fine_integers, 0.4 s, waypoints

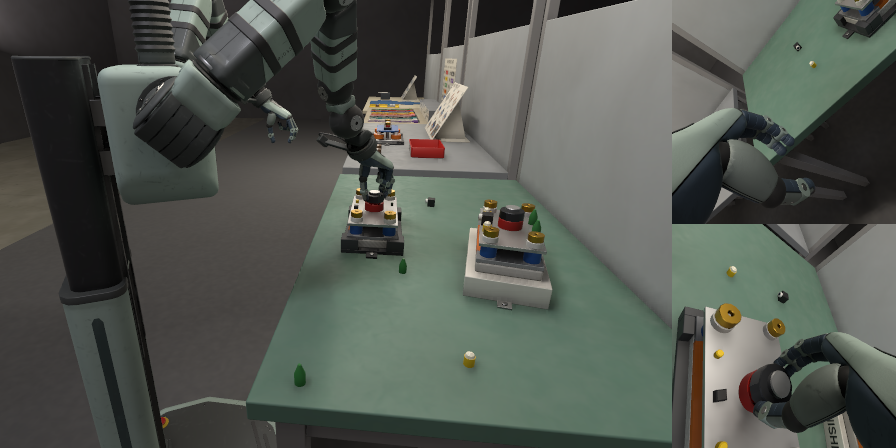R 479 -32 954, 0 0 -100, 96 27 0, 37, tips 13 15 104, 20 65 105, 5 66 105, -9 36 47. L 374 390 1015, 0 -1 -100, -94 34 -1, 37, tips 12 -15 105, 20 -64 105, 5 -64 105, -8 -34 55. Base. Camera 53 -863 1248, 34 86 -37, 93 -37 1
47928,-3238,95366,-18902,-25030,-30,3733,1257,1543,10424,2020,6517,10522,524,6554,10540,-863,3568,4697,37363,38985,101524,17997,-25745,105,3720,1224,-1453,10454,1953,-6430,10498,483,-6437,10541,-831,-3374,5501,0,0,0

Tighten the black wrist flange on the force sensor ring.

47958,-3062,95219,-28010,-14359,34,2222,1370,2227,10332,1941,6074,10429,539,6082,10416,-864,3649,4704,37337,38970,101544,17998,-25752,109,3721,1228,-1422,10463,1950,-6436,10495,480,-6443,10537,-831,-3368,5444,-19,-18,-3
